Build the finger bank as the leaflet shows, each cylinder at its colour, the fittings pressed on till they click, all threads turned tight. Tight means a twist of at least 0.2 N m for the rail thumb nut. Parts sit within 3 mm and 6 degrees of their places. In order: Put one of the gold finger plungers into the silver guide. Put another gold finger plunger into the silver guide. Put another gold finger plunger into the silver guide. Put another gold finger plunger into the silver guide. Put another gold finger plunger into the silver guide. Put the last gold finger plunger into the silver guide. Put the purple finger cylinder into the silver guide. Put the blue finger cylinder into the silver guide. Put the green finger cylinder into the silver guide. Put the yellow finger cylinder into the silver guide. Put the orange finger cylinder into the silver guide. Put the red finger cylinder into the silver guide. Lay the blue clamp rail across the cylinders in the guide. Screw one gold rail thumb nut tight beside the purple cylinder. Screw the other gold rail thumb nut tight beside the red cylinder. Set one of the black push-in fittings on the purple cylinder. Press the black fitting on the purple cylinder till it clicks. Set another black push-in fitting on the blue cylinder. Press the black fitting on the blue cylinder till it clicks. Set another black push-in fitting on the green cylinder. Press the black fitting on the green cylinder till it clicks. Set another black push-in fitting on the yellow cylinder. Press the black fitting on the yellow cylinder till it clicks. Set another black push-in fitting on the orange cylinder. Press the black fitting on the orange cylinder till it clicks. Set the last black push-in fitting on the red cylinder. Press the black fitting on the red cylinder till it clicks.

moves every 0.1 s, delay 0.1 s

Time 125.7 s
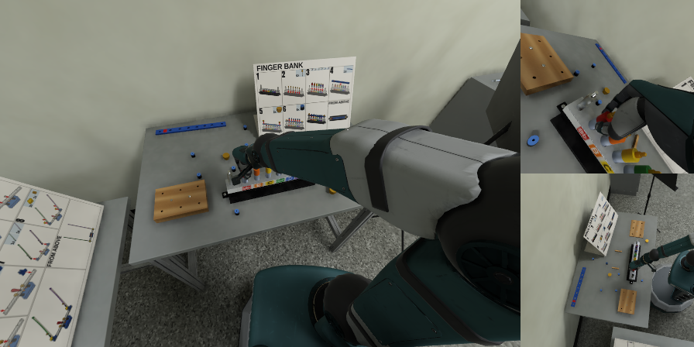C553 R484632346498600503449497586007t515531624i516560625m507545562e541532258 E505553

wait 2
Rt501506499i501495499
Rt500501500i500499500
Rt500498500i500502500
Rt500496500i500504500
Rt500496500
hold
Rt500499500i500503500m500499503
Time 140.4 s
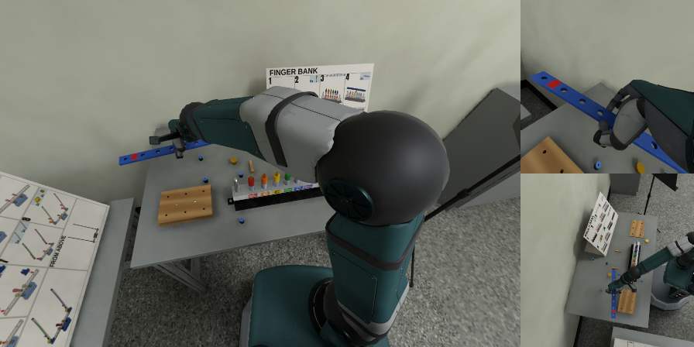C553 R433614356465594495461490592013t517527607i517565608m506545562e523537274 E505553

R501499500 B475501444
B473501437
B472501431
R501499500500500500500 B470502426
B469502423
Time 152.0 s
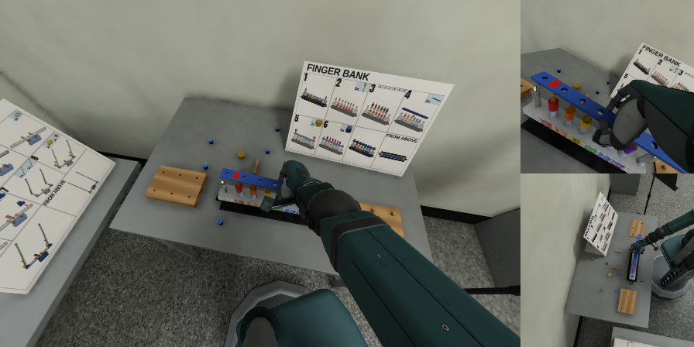C559 R509618306468594513519493598013t518527607i517565609m506545562e539529195 E572559

R501504499501499499500
R500504499
R500504499
R500504500
R500504500
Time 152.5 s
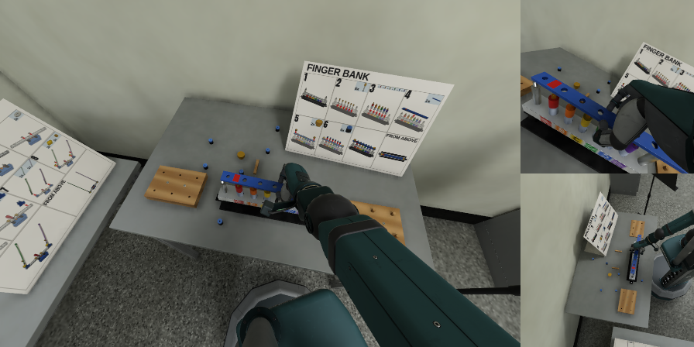C559 R510621306469594514518492598013t518527607i517565609m506545562e539529196 E572559

R500504500
R500504500
R500499500
hold
hold
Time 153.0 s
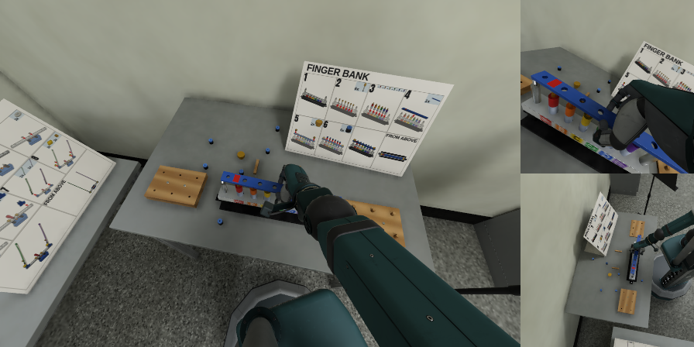C559 R510622306469594514518492598013t518527607i517565609m506545562e539529197 E572559

hold
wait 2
R501495499
R501490499
R500490500
R500493500
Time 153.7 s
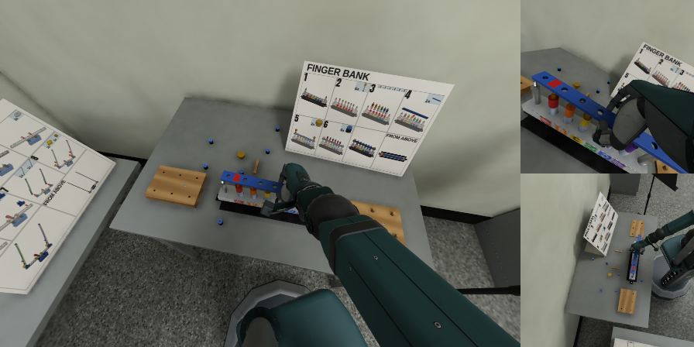C559 R510619306469594514518492598013t518527607i517565609m506545562e539529195 E572559

R500496500t499509496i502489495
hold
hold
R500500500
hold
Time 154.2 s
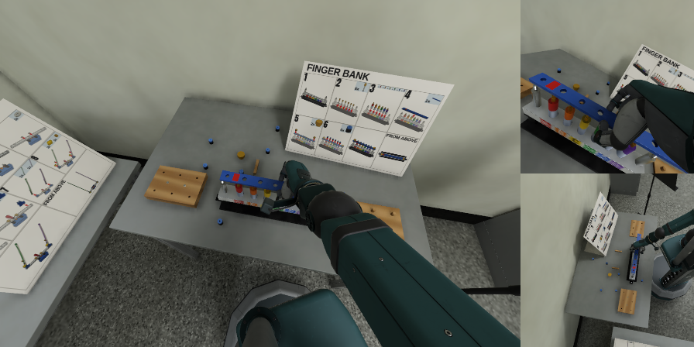C559 R510618306469594514518492598013t517527607i517565609m506545562e539529195 E572559

R500501500500499499500
R500502500501499499500
R500502500501499499500
R501502499501499499500
R501502499501499499500
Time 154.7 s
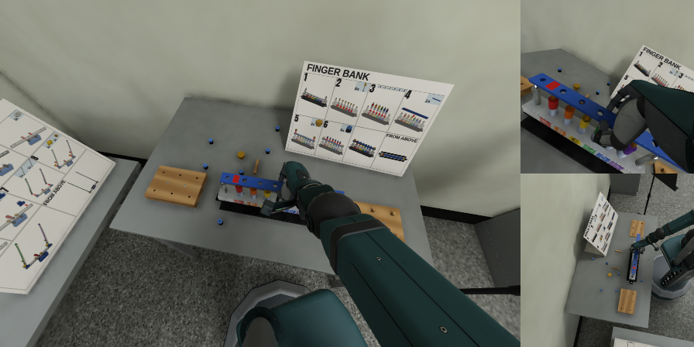C559 R510619306470594514516490598013t517527607i517565609m506545562e539529195 E572559

R500502500501499499500
R500503500500499499500
R500504500
R500504500
R500504500
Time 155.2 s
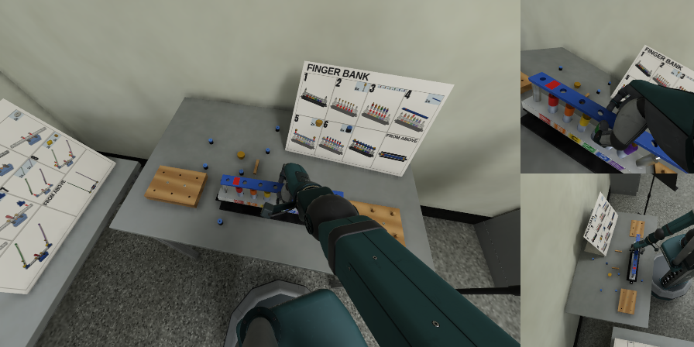C559 R510621306471595514515490598013t517527607i517565609m506545562e539529196 E572559

R500504500
R500499500
hold
hold
hold
hold
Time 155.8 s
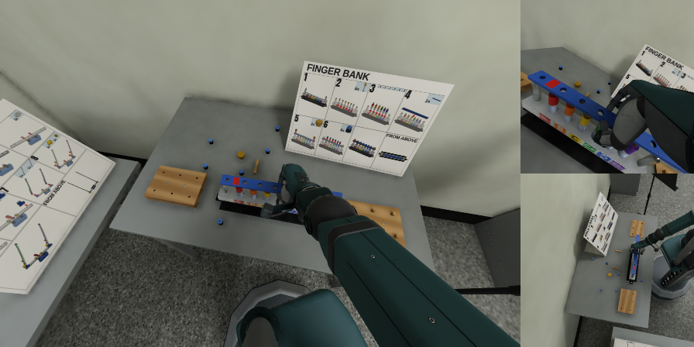C559 R510622306471595514515490598013t517527607i517565609m506545562e539529197 E572559

hold
R501499499
R501495499
R500491499
R500490500
R500493500
hold
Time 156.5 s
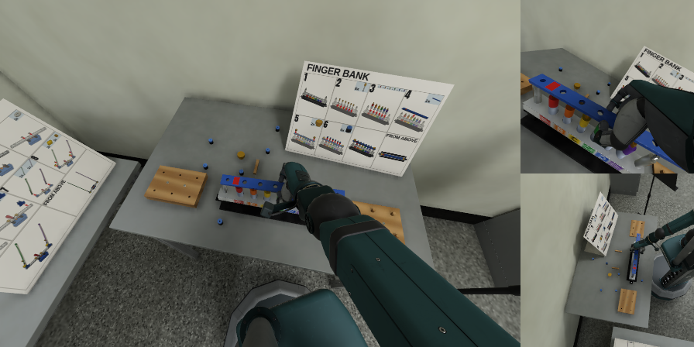C559 R510618306471595514515490598013t517527607i517565609m506545562e539529195 E572559

R500499500
hold
hold
hold
R500501499
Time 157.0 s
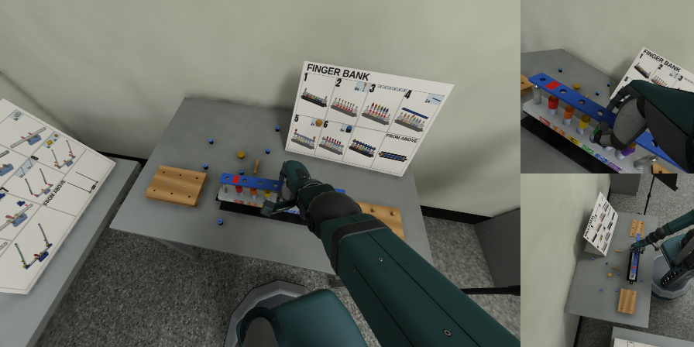C559 R510618306471595514515490598013t517527607i517565609m506545562e539529195 E572559

R500503499
R500504500
R500504500500501501500
R500504500
R500504500
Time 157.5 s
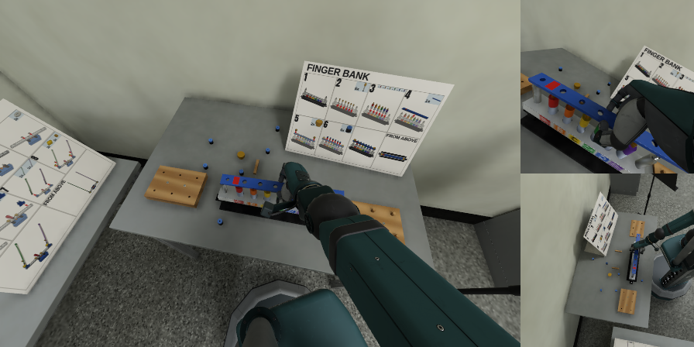C559 R510620306471595514515490598013t517527607i517565609m506545562e539529196 E572559

R500504500
R500504500
R500504499
R500499500
R500499500
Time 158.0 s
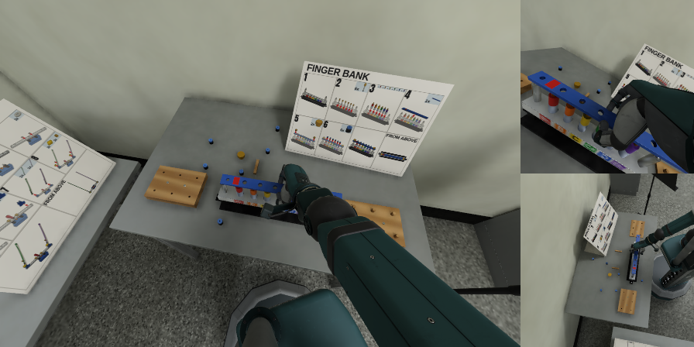C559 R510622306470594515516490598013t517527607i517565609m506545562e539529197 E572559

hold
hold
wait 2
R501495500
R501490499
R500490499
